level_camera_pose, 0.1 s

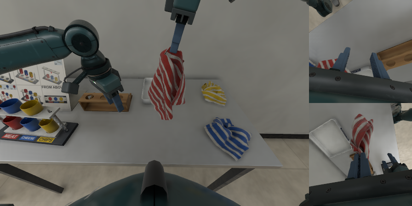R 57 110 351, -15 98 11, -24 7 -97, 3. L -136 277 292, 9 99 6, -73 3 68, 49. Base. Head 0 43. Camera 478, 0 68 73, 100 0 0
R514527338485598511476507403003 L466569323509599506427503568049 B500500500 E500500

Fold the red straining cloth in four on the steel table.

R516525338485598514488512401005 L468571324520597511432506573049
